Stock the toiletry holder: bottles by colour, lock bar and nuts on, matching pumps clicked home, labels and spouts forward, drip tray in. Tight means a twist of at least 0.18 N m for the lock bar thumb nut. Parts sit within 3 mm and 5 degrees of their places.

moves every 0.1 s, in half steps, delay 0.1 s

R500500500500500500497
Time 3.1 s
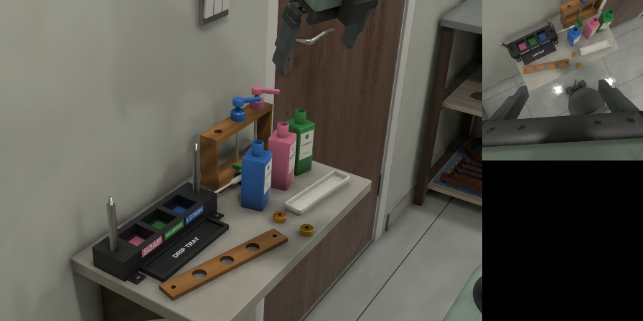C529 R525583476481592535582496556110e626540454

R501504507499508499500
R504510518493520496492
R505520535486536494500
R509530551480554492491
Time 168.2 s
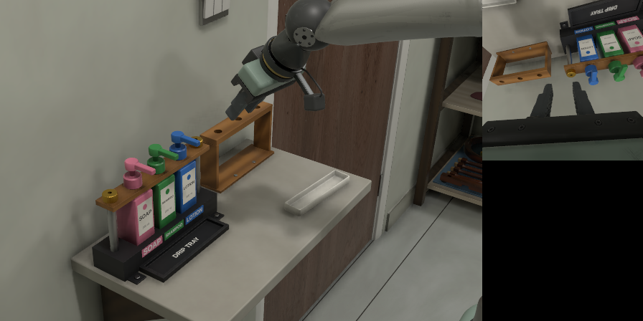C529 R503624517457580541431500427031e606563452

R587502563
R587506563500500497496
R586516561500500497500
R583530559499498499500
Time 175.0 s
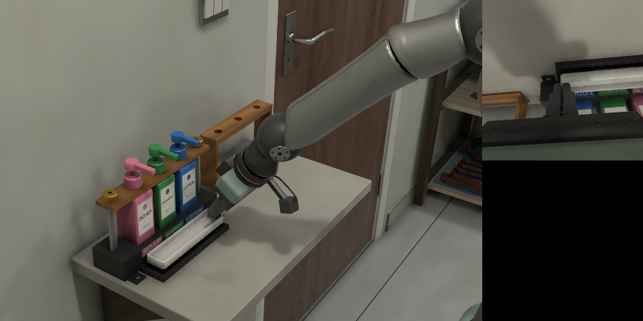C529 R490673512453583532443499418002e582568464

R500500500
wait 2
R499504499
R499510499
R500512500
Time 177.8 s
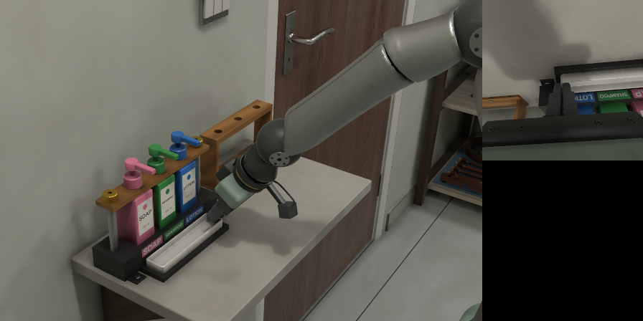C529 R490676512453583532443500418002e580569464

hold
R500500500
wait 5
R500498500500500500517
R501494499
R503482497
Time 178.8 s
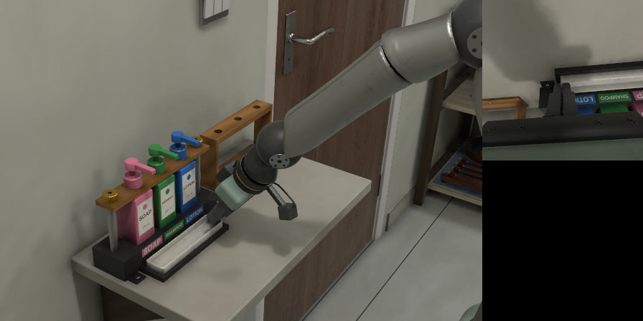C529 R490676512453583532443500418002e580569464

R507468496500500500508
R515448490
R524432484500500500515
R532422478
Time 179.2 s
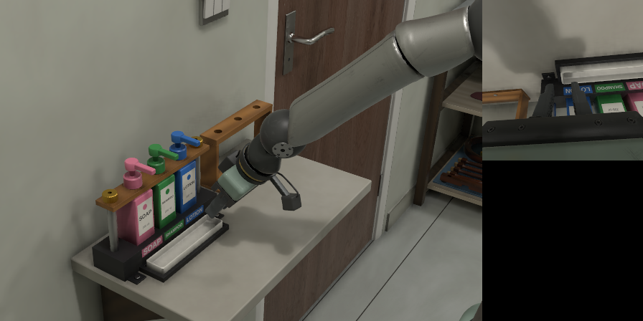C529 R492669511453583532443500418027e586567463

R538418476500500500513
R539422474
R534432477499500499505
R522450483
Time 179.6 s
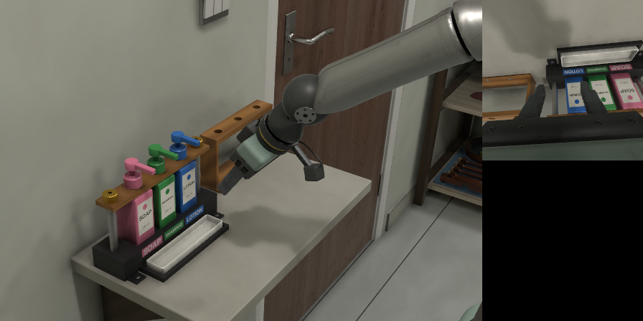C529 R500652505453582532443500418055e603563458

R514468489500500500500
R506486494
R501496499
R500500500
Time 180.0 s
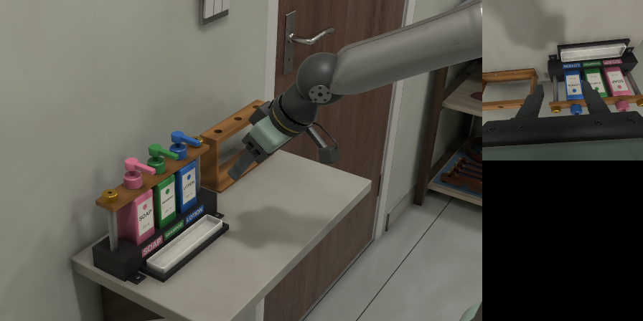C529 R503644503453583532443499418060e610562456

hold
hold
hold
hold
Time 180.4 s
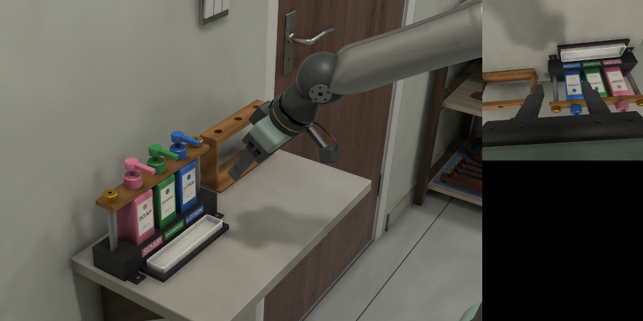C529 R503644502453583532443499418060e610562456

hold
hold
hold
hold
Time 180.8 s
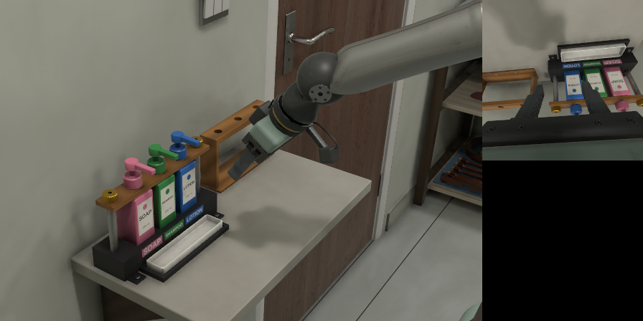C529 R503644502453583532443499418060e610562456

done
